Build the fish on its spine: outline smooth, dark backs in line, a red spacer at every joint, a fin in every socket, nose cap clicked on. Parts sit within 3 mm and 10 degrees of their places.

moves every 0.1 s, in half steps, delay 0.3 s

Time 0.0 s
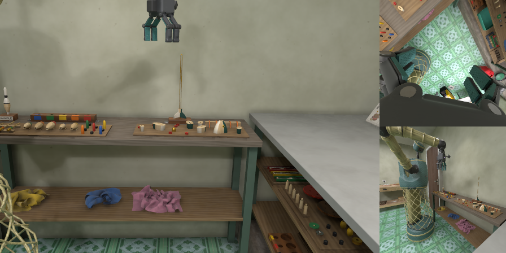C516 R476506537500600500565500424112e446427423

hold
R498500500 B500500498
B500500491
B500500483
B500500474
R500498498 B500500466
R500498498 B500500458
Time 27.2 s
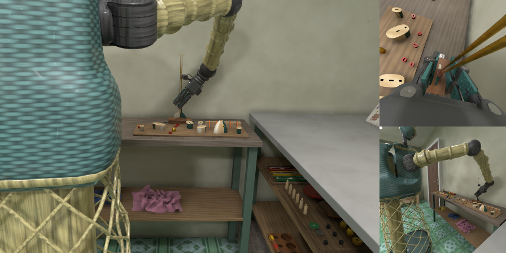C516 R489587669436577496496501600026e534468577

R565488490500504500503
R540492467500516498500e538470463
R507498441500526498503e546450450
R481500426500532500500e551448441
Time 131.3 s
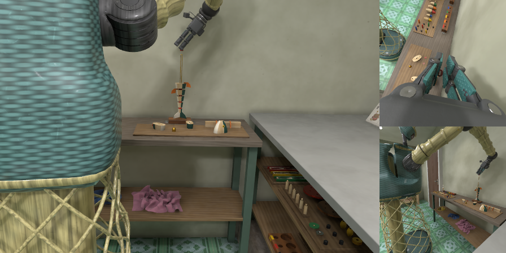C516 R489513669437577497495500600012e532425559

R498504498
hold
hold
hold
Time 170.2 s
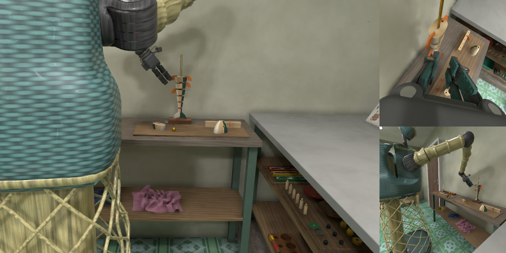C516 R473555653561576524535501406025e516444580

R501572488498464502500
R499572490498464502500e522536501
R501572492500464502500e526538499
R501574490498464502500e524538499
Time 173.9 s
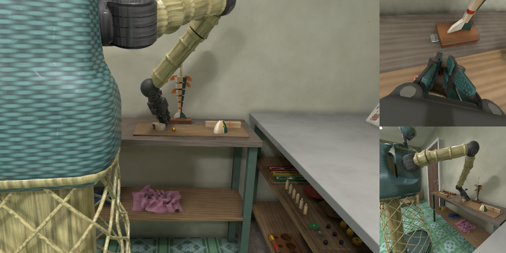C516 R473604645526578557590501457012e529467580

R509428505500472500500
R511432507500466500500
R513436508500464500500
R511438509500462500500
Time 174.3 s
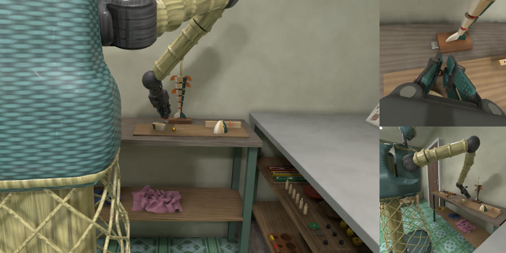C516 R474593645521578559594501465012e532461577

R511436509500462500500e536452447
R513436506500464500500e530448448
R513438506500464500500e518442451
R511438509500462500500e505436455
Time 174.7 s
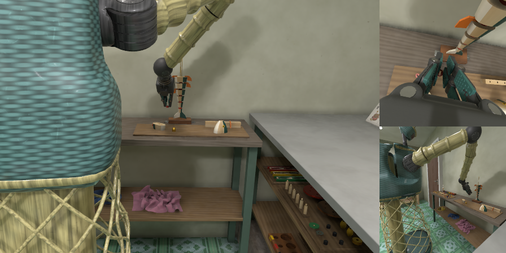C516 R476578647504578563600501493012e541448565

R511438509500462498500e489426461
R511436507498464498500e472420469
R509436509498464500500e457416475
R509438509500462500500
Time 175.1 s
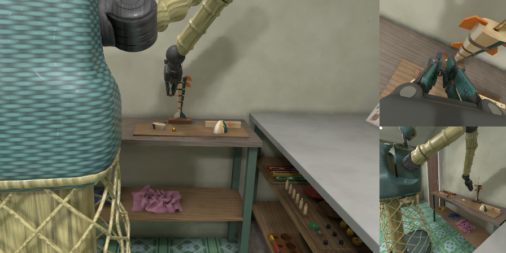C516 R479565649486577562598501522012e546436554

R511438507500462498500
R511436507500462500500
R511436507500464500500
R511438507498462500500
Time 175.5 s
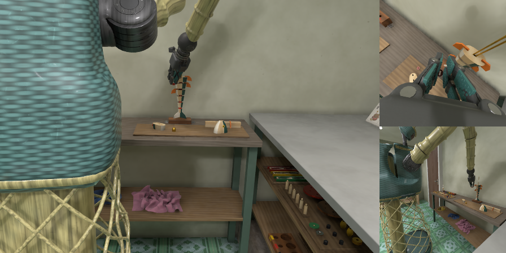C516 R482551650469577555587501549012e538419548

R511440507498462500500
R511440507500464500500
R511440507500464500500e481482496
R511438507500462500500
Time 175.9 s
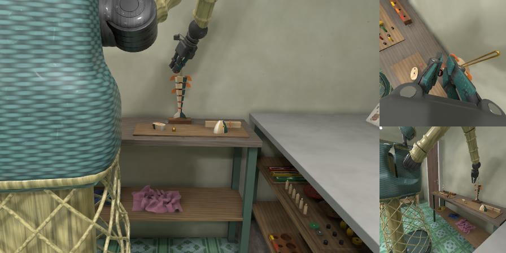C516 R485537652454578544570501571012e528407545

R509440509500462500500
R508446513500462500500
R508454519500464500500
R506464530498464500500
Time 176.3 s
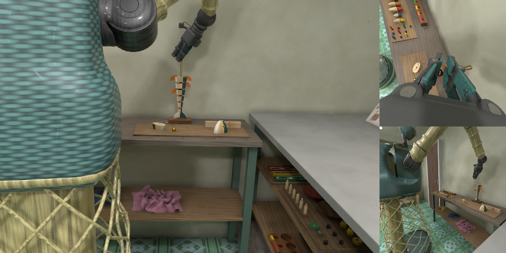C516 R488523653444578529547501588012e524402544

R501476538498462500500
R498486549500464500500e483546558
R496494551500468502500e479550561
R495498539500474502500
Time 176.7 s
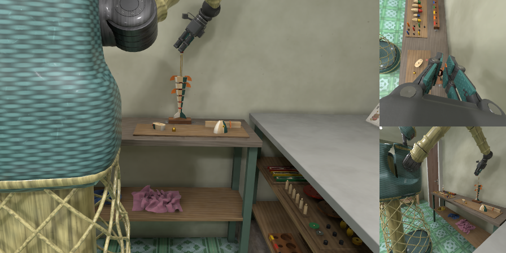C516 R490513658438578512520501598012e523405548

R495500525502484500500
R497498510502494500500
R498498502
hold
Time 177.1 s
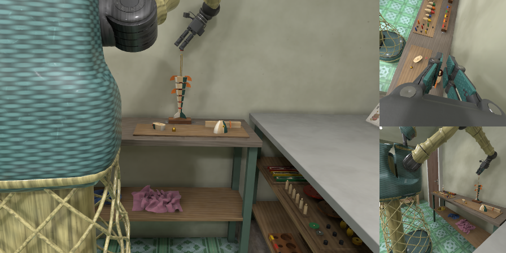C516 R489512668437578497497502600012e519415560

R496500500500500500500
R498500500
hold
R500506498
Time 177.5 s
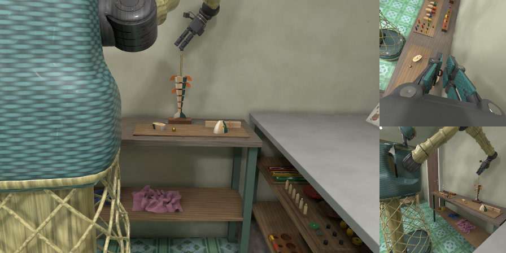C516 R489512669437578497496501600012e518417562

R498518500
R498526502
R500524500
R500514498
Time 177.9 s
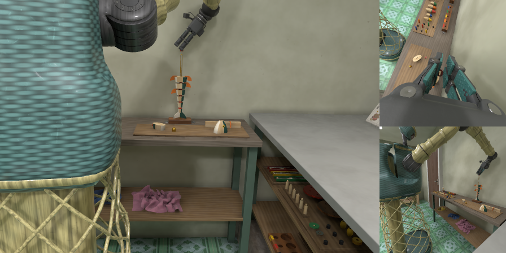C516 R489513669437578497496501600012e519417562

hold
hold
hold
hold
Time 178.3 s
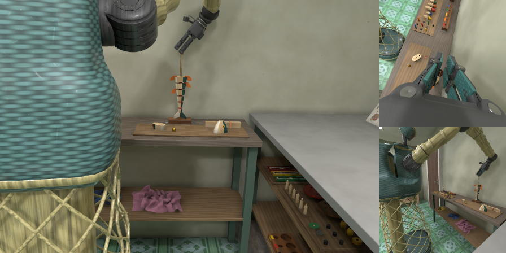C516 R489517669437578497496501600012e519419564

R498516500
R496540500
R498568500
R500584500e503538526
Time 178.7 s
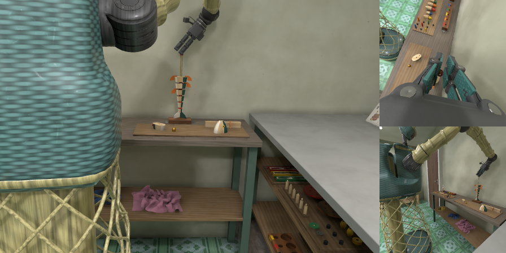C516 R489518669437578497496501600012e519420564

R502584500
R500574498500500500500
R500552498
R498532500500500500513
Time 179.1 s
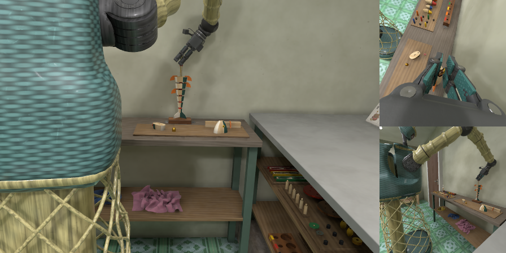C516 R489534669437577496496501600012e520426568

R498514500
hold
hold
hold
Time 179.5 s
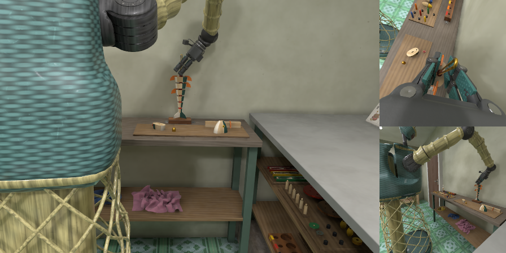C516 R489544669437577496496501600024e521433571

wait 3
R498498498
hold
hold
R518494500
R540486501
R566480500
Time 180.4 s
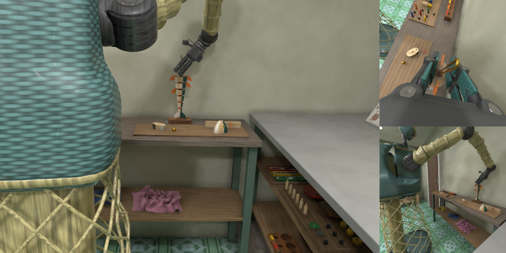C516 R489544669437577496496501600026e521433572

R578478495500502500506e526502485
R561486474500506500500
R533498454500512498515
R498510432500518498500
